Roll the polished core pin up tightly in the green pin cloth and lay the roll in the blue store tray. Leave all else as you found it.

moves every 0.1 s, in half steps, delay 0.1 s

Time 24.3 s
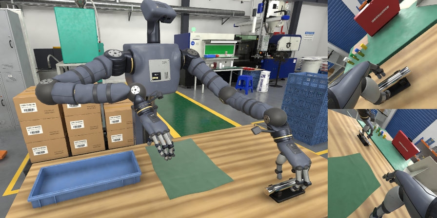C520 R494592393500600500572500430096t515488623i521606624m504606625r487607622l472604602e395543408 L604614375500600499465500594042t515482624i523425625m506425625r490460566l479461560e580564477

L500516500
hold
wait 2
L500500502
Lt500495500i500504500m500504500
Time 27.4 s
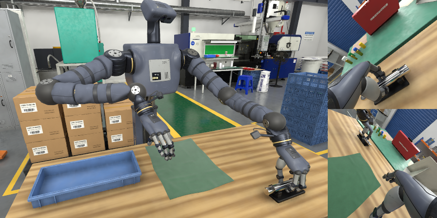C520 R494592393500600500572500430096t515488623i521606624m504606625r487607622l472604602e395543408 L603618375500600500465500594017t516472624i524440625m507439624r490459557l479459552e579565477

hold
R497500505t500504501i500496501m500496500r500496500l500497502 L500476500r500499499l500500499
R496504507t500512501i500488501m500488500r500488500l500491505 L500460502
R494506510t500511501i500487501m500488500r500488500 L499446504
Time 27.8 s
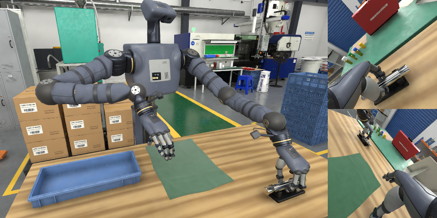C520 R494593393500600500572500430096t515489623i521604625m504605625r487606622l472604603e395543408 L603616375500600500465500594017t516472624i524440625m507439625r490458556l478458551e579565477

R493506512t500512500i500489500m500488500r500488500l501491504 L490442509
R491506515t500512500i500489500m500488500r500488500l501490503 L467450523500498502500
R491508515t500512500i500489500m500488500r500488500l500489502 L446470539e516528539
R490510517t500512500i500489500m500488500r500488500l500488501 L430490551502496500500e510538547
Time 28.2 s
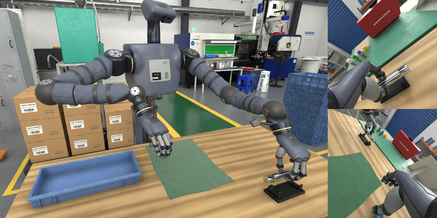C520 R493594396500600500572500430068t515505624i521588626m504589625r488589622l473591609e394543409 L600606377500600499465501593017t515472624i524440625m507439625r490458556l478459551e582565480

R490510517502500500500t500506500i500498500m500499500r500495500l500495500 L425498554e504540547
R490510519t501520497i500491499m500496499r500496500l500496500 L422502557500496500500e499542544
R488512519500498500500t500502500i500497500m500497500 L422502557e494538541
R487512520t501512498i500490499m500493499 L422502557502496501500e491534535
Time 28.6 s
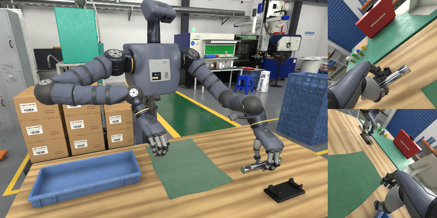C520 R491596399500600501572500430045t515519624i521578625m504581625r488579622l473580609e392544410 L585605388500600499462501593017t516472624i524440625m507440624r490458556l478459551e583574490

R488512519t499493501i500502500m500498500 L421502555
R490512519i500503500 L421502555502498501500
R490510517 L421502555500496500500
R490510517 L422502557
